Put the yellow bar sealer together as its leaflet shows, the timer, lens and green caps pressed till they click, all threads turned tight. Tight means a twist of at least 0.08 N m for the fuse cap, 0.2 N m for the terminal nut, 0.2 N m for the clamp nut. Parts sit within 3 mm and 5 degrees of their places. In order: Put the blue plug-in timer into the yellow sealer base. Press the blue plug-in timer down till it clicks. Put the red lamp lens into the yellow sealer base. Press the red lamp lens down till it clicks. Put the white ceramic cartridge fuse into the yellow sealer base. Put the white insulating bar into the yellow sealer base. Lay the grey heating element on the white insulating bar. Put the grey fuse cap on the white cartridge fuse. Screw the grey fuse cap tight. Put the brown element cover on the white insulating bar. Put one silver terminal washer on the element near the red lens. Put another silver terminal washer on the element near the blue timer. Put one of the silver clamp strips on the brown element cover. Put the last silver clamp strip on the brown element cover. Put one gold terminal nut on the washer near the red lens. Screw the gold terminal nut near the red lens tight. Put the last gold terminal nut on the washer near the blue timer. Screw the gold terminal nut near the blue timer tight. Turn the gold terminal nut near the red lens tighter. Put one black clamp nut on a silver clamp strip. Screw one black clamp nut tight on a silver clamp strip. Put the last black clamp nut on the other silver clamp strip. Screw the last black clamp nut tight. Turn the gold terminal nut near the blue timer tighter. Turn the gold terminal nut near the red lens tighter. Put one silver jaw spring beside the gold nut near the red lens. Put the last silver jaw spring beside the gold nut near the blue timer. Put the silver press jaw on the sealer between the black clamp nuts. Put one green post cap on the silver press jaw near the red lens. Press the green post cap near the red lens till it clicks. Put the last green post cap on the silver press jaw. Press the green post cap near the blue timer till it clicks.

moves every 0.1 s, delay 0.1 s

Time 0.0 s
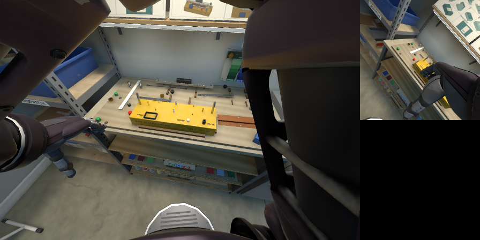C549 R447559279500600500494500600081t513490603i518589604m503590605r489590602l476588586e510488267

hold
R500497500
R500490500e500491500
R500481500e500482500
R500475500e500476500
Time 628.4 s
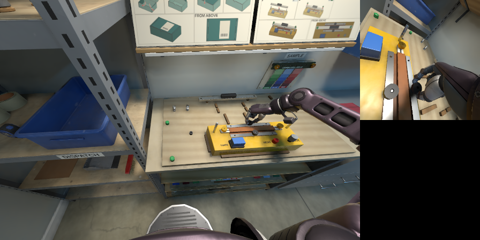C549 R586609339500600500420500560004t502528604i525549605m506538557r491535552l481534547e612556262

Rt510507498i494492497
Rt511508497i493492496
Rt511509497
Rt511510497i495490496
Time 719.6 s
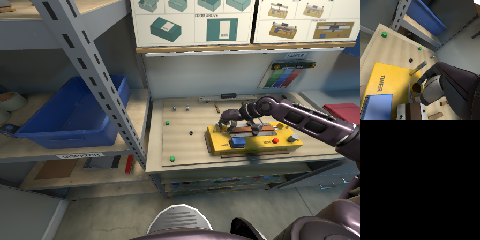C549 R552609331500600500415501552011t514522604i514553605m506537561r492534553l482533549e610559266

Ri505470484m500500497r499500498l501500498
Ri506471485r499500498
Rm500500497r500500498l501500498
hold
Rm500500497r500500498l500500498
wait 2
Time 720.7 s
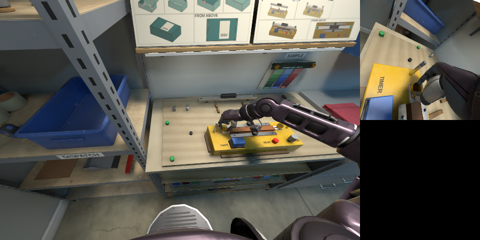C549 R552609330500600499420501560010t512523604i513553605m506538553r492535548l482534544e610558265

R499499500501515500500
R499499500500515500500
R499499500500515500500
R499499500500515500500e501497498
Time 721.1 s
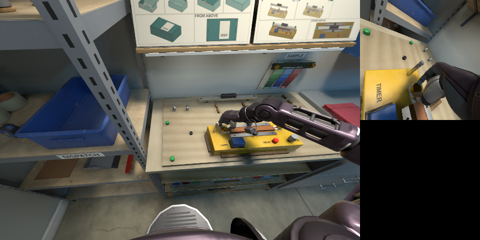C549 R552609331500600500433500574010t509523604i513552605m506538553r492535548l482534544e611558264

R499499500500514500500
R500499501500514500500t510531487r499501499l500501499
R500499500500515499500
R500499500500515499500
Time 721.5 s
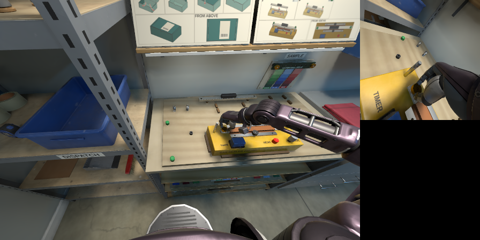C549 R553609331500600500449500586009t507523604i513552605m506538553r491535547l482535543e611558263

R499500500500515500500t512531486i505472486r500501500
R499499500500515500500
R499499499500515500500
R500499499500515499500t515532486
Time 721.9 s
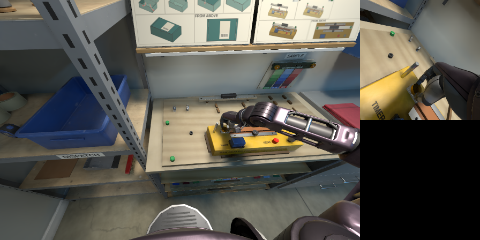C549 R552609331500600500467500594009t505523603i514552605m506538553r491536547l482535543e611559264

R500499499500513499500
R500499499500509500500t517532486
R500499499500506500500
R500499499500506500500t519532485i504473486
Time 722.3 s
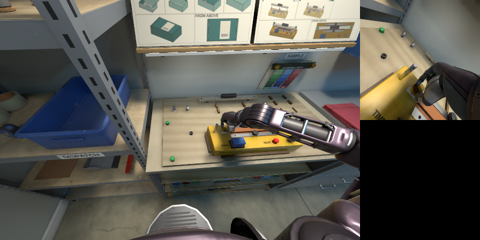C549 R553609331500600500479500598009t504524603i515551605m506538553r491536547l482535543e610559265

R500500499500506499500
R500499499500506499500t520532485
R500499499500505500500
R500500499500505500500t520533484
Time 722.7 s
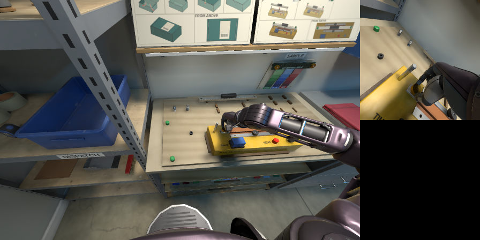C549 R553609331500600500486500599009t506523604i514552605m506538553r491536547l482535543e610560266

R500500499500506500500
R497499499500498500500t519533484i505474487
Rt514530486
R491499499
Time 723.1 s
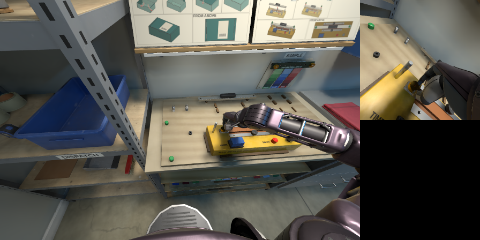C549 R553609331501600500487500599007t513525604i513551604m506538553r491536547l482535543e609560266

hold
hold
R497499500500500500500
hold
hold
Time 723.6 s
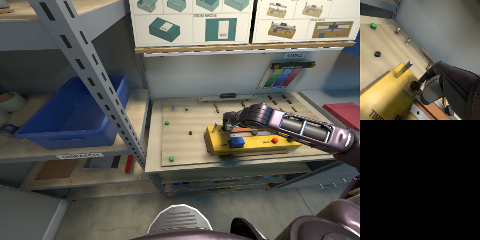C549 R555609331502600500487500599006t515525604i513550604m506538552r491536547l482535543e609559266

Rt501529487i505475486
R491499500
hold
Rt505519490i505478488
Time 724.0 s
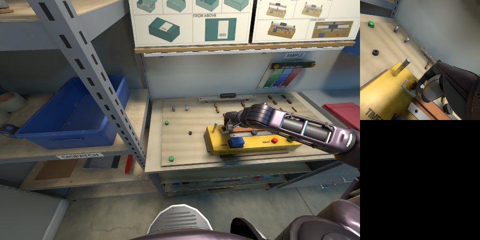C549 R555610331502600500488500599000t511543598i514544602m506538552r491536547l482535543e609559265

Rt504511494
Rt504505497i504485493m500500501r500500501l500500501
Rt503490502i501500500m499500503r500499504l501498502
Rt502476505i499516503m499500506r500498507l501497505
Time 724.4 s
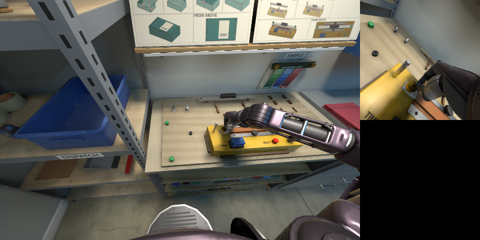C549 R555609331501600500488500599000t509541598i514545603m506538553r491536548l482535544e609559265

Rt502473505i499519504m500499506r500499504l500499504
Rt504473506i500519503l500500503
Rt507478504i500509501m500500502r500500502l500500501
Rt505490502i500501499m500500504l500500501
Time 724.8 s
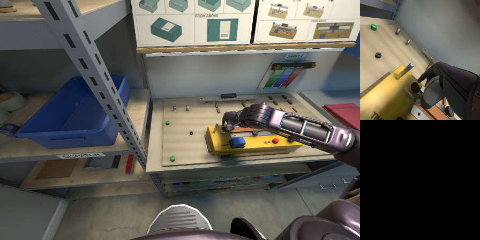C549 R554609331501600500487500599024t512514603i513565607m506537559r492535553l482533548e610560266

Rt501500501l500500501
Rt499505500r500500501l500500501
Rt498506500i499499500l500500501
Rt499504500r500499501
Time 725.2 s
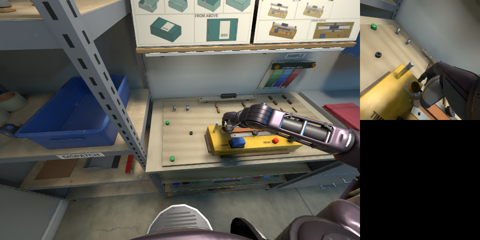C549 R554609331501600500487500599023t513515604i513563606m505537563r492534555l482533549e610560266

Rl501500501
Ri500499499
Ri500498499
R497499500500495500500
R493499499500488501500
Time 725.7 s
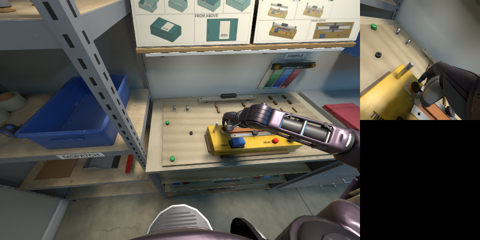C549 R554609331501600500485500599020t513517604i513561605m506537563r492534556l482533550e610559266

R493499499500482501500
R496500499500481501500
R498500499500481500500
R499499500500482500500
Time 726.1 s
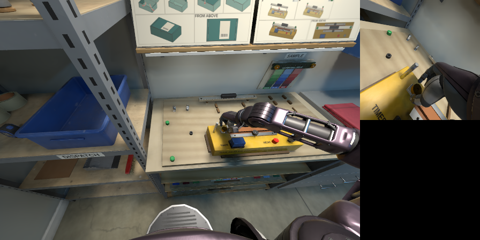C549 R552609331500600500461500592020t513517604i513561605m506537563r492534556l482533550e611559264

R499499500500482500500
R499499500500481500500
R499500499500481500500
R499500499500481500500
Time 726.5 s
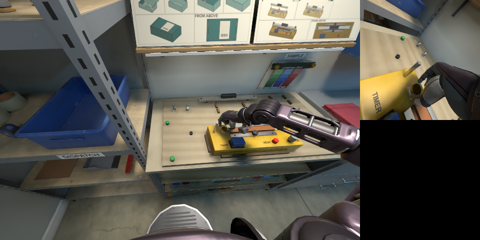C549 R552609331500600500439500579020t513517604i513561605m506537563r492534556l482533550e611558264

R499500499500482500500
R499500499500482500500
R498500499500482500500
R498500499500481500500
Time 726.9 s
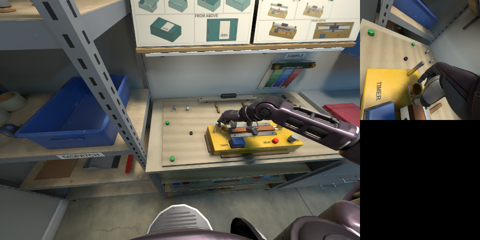C549 R552609331500600500422500562020t513517604i513561605m506537563r492534556l482533550e610559265

R499499500501486500500
hold
hold
hold
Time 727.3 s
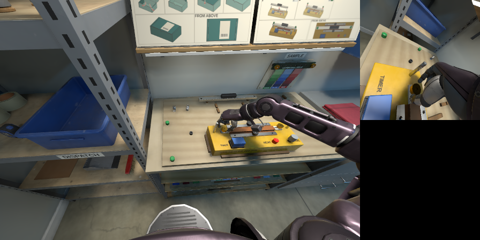C549 R552609331499600500415499552020t513517604i513561605m506537563r492534556l482533550e610559266

hold
R499500499
hold
R500500499
R500500499
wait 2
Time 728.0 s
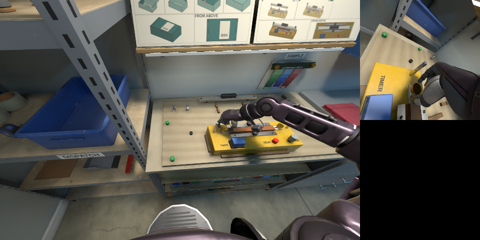C549 R552609331499600500415499552020t513517604i513561605m506537563r492534556l482533550e610559266

R499500499499500499500t500501500i500498500
Rt500504500i500495500
hold
Rt500504500i500495500
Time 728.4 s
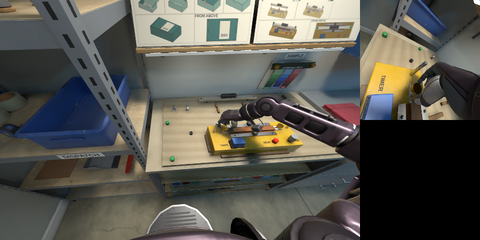C549 R552609330500600500415500552015t513519604i513557605m506537563r492534556l482533550e610559266

Rt500504500i500495500
Rt500499500i500495500
Rt500506499i501493498m500500499
Rt501518495i503482494m500500497r500500498l500500498
Rt503530489i505473487
Rt503531487i505472486m500500497r500500497
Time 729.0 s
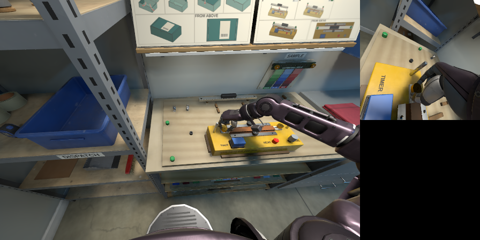C549 R552609330500600499415500552011t513522604i513554605m506537561r492534554l482533548e610559266

Rt503532487i506470485m500500497l501500498
Rt502528489i504474488r500500498
Rt502530487i504471485m500500497r500500498l501500498
Ri505472486r500500498l500500498
Rm500500497r500500498
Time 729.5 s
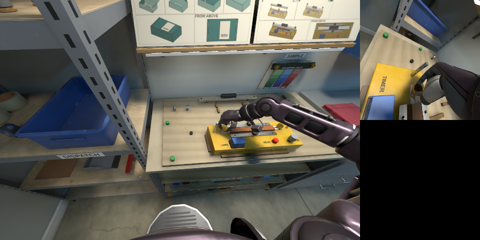C549 R552609330500600499415501552009t514524604i514552605m506537556r492533551l483533546e610559266

Rr500500498l500500498
hold
Rm500500498r500501498l500501499
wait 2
R499500500500500500500
Rm500501499r500501499l500501499
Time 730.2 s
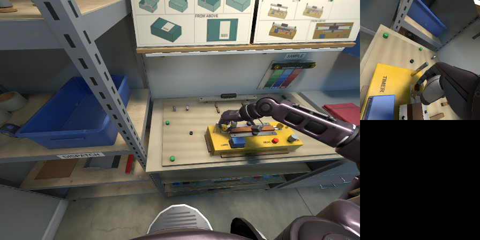C549 R552609330500600499414500552008t514524604i514552605m506537553r492534548l482534544e610559266

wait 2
Rt502526489i504475488
Rt501512496i502488496
Rt500499500i500501500
Rt500497500i500503500
R500500502t499496500i499504500
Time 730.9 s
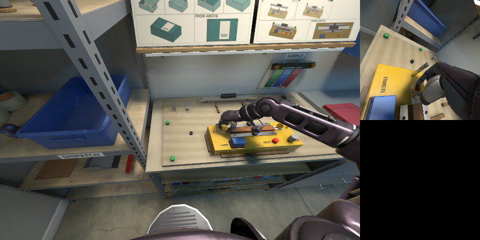C549 R552609330500600499414500552010t514523604i514553605m506538552r492535548l482535543e610559266

Rt499494500i499507500m500499503r500499502l500499501
Ri499508500m500498506r500499505l500498505
Rt499497500i499505500m500499507l500499504
Rm500499506
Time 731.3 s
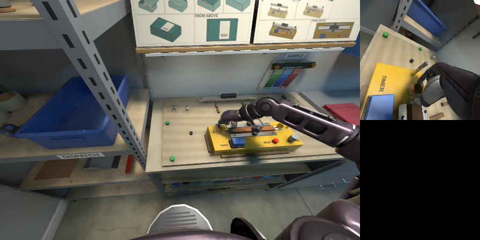C549 R552610330500600499415500552019t513517604i513561605m506536556r492534551l482533546e610559266

Rt499501500m500500504r500500502l500500501
Rm499500503l500500501
Rr500500503l501499503
hold
R500499500
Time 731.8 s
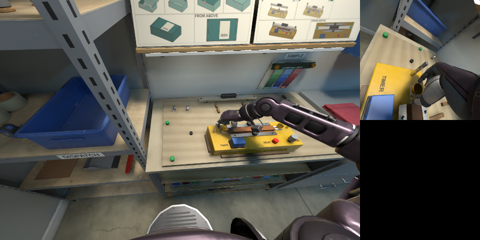C549 R552609330500600499415500552019t513518604i513562605m505536562r492534554l482533549e610559266

R501499500500501499500
hold
hold
R499500500
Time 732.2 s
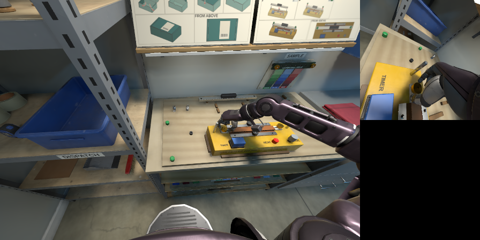C549 R553609330501600499415501553019t513518604i513562605m505536562r492534556l482532550e610559266

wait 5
R498499500
hold
hold
hold
R499500499501500501500t500504500i500496500
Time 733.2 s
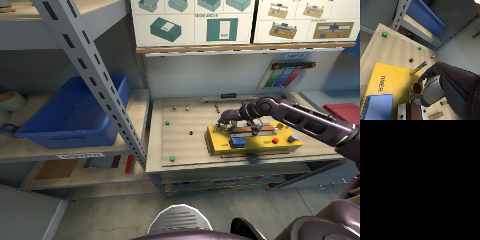C549 R552609330501600499415501553019t513518604i513562605m505536562r492534556l482532550e610559266

hold
R499500499501499501500
R499499500t500498500i500496500
Ri500496500
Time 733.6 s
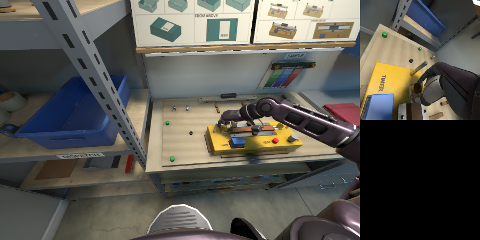C549 R552609330499600500415499552015t513520604i513558605m505536562r492534556l482532550e610559266

hold
Ri500496500
Ri500496500
Rt501506499i501494498
Rt502519496i503483494m500500498r500500498l500500498
Rt503529490i505473487m501500497
Rt503530489i505472486r500500497
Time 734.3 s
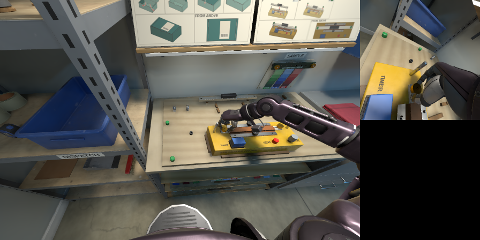C549 R552609330499600500414499552012t513521604i514554605m505536561r492534555l482533549e610559265

Rt502527490i504473488m500500497l501500498
Rt502527489i505472486m500500497r500500498
Rt502529488i505472486r500500498l501500498
Rm500500497r500500498l500500498
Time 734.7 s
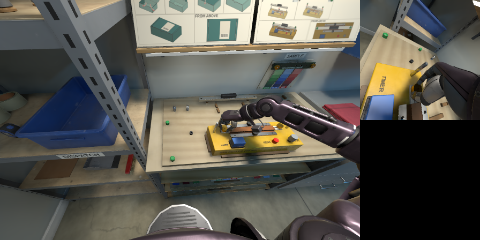C549 R552609330499600500414499552009t514523604i514552605m505536557r492534552l483533547e610559266

Rr500500498
hold
Rm500501498r499500498l500501498
hold
R499500500500500500500
Rm500501499r500501499l500501499
hold
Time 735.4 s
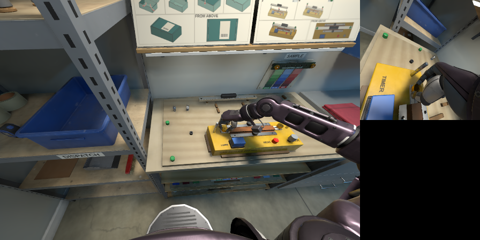C549 R552609330499600500414499552009t514523604i514551604m505537553r491534549l482534544e610559266

hold
Rt501524491i503477489r500501499
Rt500510497i501490496
Rt500499500i500501500r500499500
Rt500497500i499503500r500499501
Rt500496500i500504500
Rt499495500i499506500m500499504r500500502l500499503
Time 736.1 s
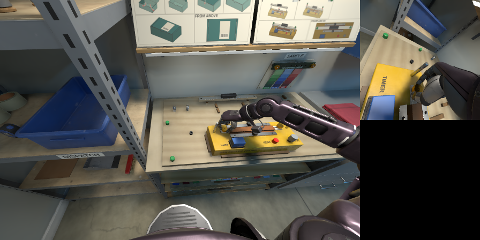C549 R552609330499600500414499552013t514521604i514554605m505538553r492534548l482534543e610559266

Ri499507500m500498506r500501504
Rt499498501m500498506r500500504l501498503
Rm500500505l500499504
Rm500500504r500500502
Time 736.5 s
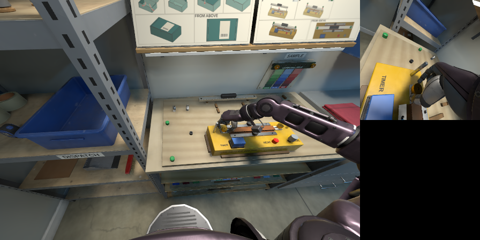C549 R552609330499600500414499552020t513517604i513561605m505536559r492534552l482533546e610559265

Rr500500502
hold
Rr500500502l501500501
R500499500
R500499501500501499500
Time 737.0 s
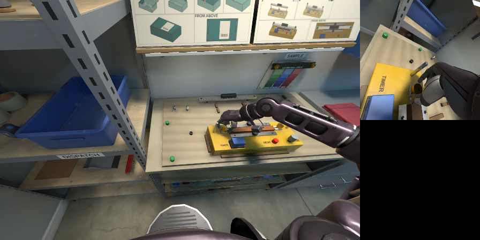C549 R552609330499600500414499552020t513517605i513562605m505536562r492534555l482532549e610559265

hold
hold
hold
R500500500t500506500i500497501
hold
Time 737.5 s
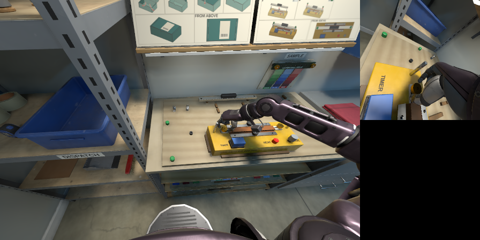C549 R552609330500600500415500552020t513517605i513561605m505536562r492534555l482532550e610559266

Rt500506499i500496500
R499499500t500501500i500494500
Ri500494500
hold
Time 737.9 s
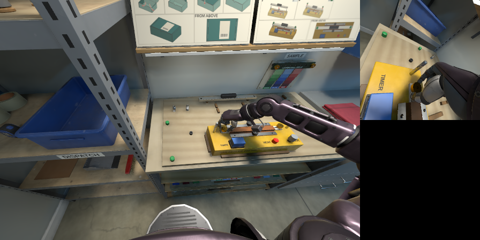C549 R553609331500600500415500552014t513521605i513557606m505536562r492534555l482532550e610559266

Rt500508498i500494498
Rt501519494i502485494m500500498r500500498l500501499
Rt502529489i504476489m500500497l500500498
Rt503530488i505474488r500500498
Rt503530488i505473488m500500497r500500498l501500498
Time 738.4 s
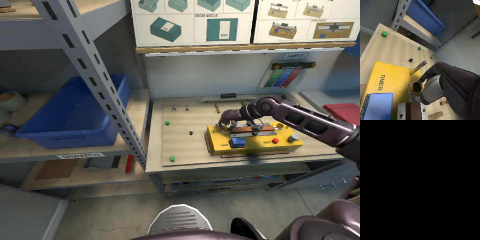C549 R553609331500600500415500553009t512523604i513554605m505536560r492534554l482533549e610559266

Rt506530487i505471486m500500497r500500498l501500498
Rr500500498
Rt507530486m500500497r500500498l500500498
Ri505473486r500500498l500500498
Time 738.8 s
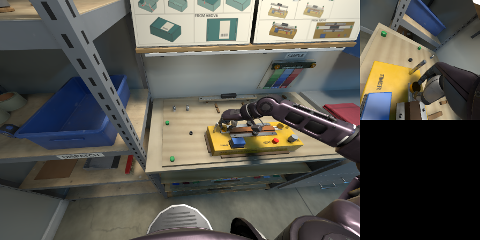C549 R553609331500600500415500553007t510525604i513553605m506536555r492534550l483533545e610559265

hold
Rt508529487m500500498r500500498l500501498
R497499497
hold
Rm500501499r499501499l500501499
R499499498500500500500
hold
R498499498
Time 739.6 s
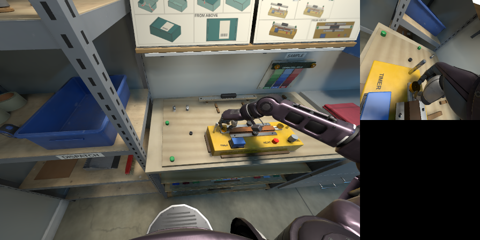C549 R553609331500600500415500553007t511525604i514553605m506537553r491535548l482534543e610559265

Rt508529487r500501499l500501500
Rt507525489i504477489
Rt503511497i501490497
Rt500499500i501501500r500499501l500499500
Rt500497500i501503500
Rt500496500i501505500
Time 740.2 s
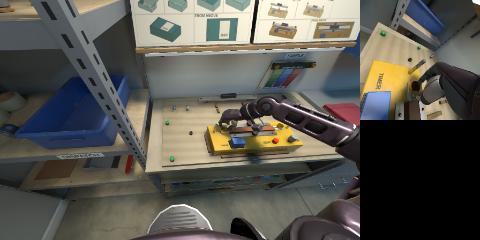C549 R553609331500600500415500553010t511523604i513554605m506537553r491535548l482535543e610559266

Rt501493500i500507500m500499503r500500502l501499502
Rt502494500i499507500m500500505l501499505
Rt502496500i499503500m500500506r500499505
Rt501499500m500500505r500500503l500500502
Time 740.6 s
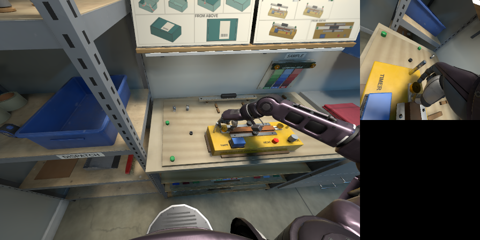C549 R553609331500600500415500553020t512517604i513561605m506537556r492535550l482533546e610559266

Rm500500505r500500503l500500501
Rt500501501i500500501r500500502l500500501
Rr500499502l500499502
Rt500501500r500500502l500500501
